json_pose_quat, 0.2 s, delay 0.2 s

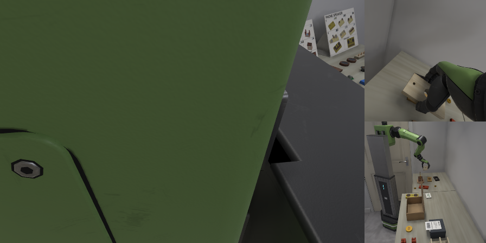R 215 -457 166, 4 -3 -100, 35 -94 4, 55, tips 15 10 124, 21 79 126, 4 79 126, -12 79 121. Base. Camera -16 118 686, -7 -78 -62, -99 10 -2
{"arm": {"position": [0.215, -0.457, 0.166], "rotation": [0.017, 0.984, 0.177, 0.016], "gripper": 0.055, "thumb": [0.015, 0.010, 0.124], "index": [0.021, 0.079, 0.126], "middle": [0.004, 0.079, 0.126], "ring": [-0.012, 0.079, 0.121]}, "base": [0.000, 0.000, 0.000]}

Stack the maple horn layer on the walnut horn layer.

{"arm": {"gripper": 0.040, "thumb": [0.014, 0.032, 0.121], "index": [0.021, 0.068, 0.124], "middle": [0.004, 0.072, 0.124], "ring": [-0.012, 0.076, 0.122]}, "base": [-0.065, -0.002, 0.063]}
